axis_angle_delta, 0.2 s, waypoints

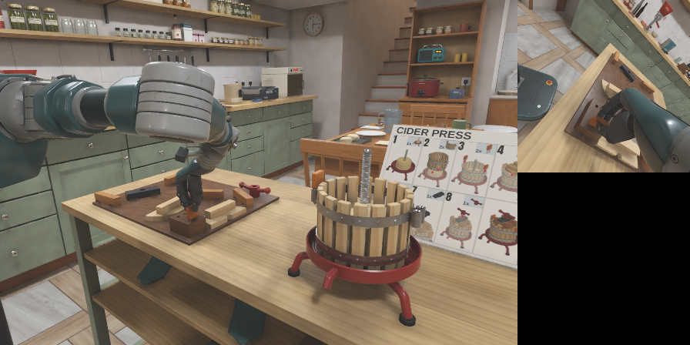R 275 -322 87, 2 1 -100, 36 93 1, 7, tips 15 36 124, 22 58 126, 4 59 125, -12 52 122, -28 54 109. Base. Camera -463 -725 414, 92 27 -28, 28 -96 -3

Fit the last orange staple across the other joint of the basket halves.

position: 0.1 0.0 2.6; rotation: 0.12 0.04 -0.99 0.5; gripper: 0.0; thumb: 0.1 1.3 -0.5; index: -0.1 -1.0 -0.3; middle: 0.1 -0.5 -0.2; ring: 0.0 -0.1 0.0; little: 0.0 -0.1 0.0
base: 0.0 0.0 0.0
